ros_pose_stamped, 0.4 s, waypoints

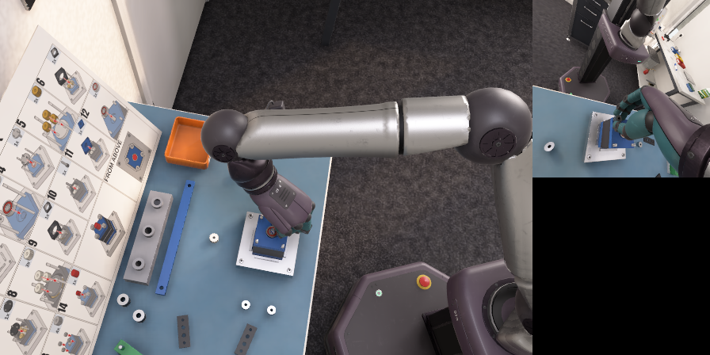R 430 -256 109, 1 1 -100, -71 71 0, 8, tips 15 35 125, 24 58 126, 6 57 125, -10 43 56, -22 42 51. Base. Camera 584 14 925, -15 -40 -91, -97 24 6
pose: {position: {x: 0.4303, y: -0.2564, z: 0.1088}, orientation: {x: -0.384, y: 0.923, z: 0.003, w: 0.004}}
gripper: {position: 0.0075}
thumb: {thumb_x: 0.0150, thumb_y: 0.0350, thumb_z: 0.1246}
index: {index_x: 0.0240, index_y: 0.0581, index_z: 0.1255}
middle: {middle_x: 0.0064, middle_y: 0.0570, middle_z: 0.1254}
ring: {ring_x: -0.0102, ring_y: 0.0426, ring_z: 0.0562}
little: {little_x: -0.0219, little_y: 0.0418, little_z: 0.0507}
base: {forward: 0.0000, left: 0.0000, turn_left: 0.000}

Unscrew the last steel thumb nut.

pose: {position: {x: 0.4297, y: -0.2568, z: 0.1230}, orientation: {x: -0.194, y: 0.981, z: 0.003, w: 0.002}}
gripper: {position: 0.0175}
thumb: {thumb_x: 0.0152, thumb_y: 0.0294, thumb_z: 0.1249}
index: {index_x: 0.0242, index_y: 0.0626, index_z: 0.1258}
middle: {middle_x: 0.0064, middle_y: 0.0613, middle_z: 0.1256}
ring: {ring_x: -0.0103, ring_y: 0.0428, ring_z: 0.0560}
little: {little_x: -0.0215, little_y: 0.0418, little_z: 0.0506}
base: {forward: -0.0001, left: 0.0000, turn_left: 0.000}
